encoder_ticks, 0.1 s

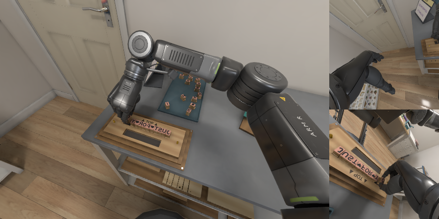R joints 106 16 -84 77 127 -85 -92, 486 35 55, 11 17 -98, -86 51 -1, 6, tips 15 32 124, 16 62 125, 7 45 63, -10 43 56, -22 41 51. L joints 25 113 33 118 111 -84 38, 385 334 276, 0 0 -100, -100 0 0, 96, tips 15 12 123, 21 -106 124, 4 -106 125, -13 -107 122, -28 -104 102. Torso joints 137. Base. Head -12 35. Camera 198 -16 406, 64 -17 -75, -20 -98 5
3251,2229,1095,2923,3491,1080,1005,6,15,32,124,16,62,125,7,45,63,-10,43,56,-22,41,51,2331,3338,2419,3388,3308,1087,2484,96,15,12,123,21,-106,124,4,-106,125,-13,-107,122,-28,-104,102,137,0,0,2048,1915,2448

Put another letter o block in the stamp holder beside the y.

3249,2235,1095,2930,3489,1085,1010,0,16,44,120,18,50,121,7,45,63,-10,43,56,-21,41,52,2331,3338,2419,3388,3308,1087,2484,96,15,12,123,21,-106,124,4,-106,125,-13,-107,122,-28,-104,102,137,0,0,2048,1916,2446
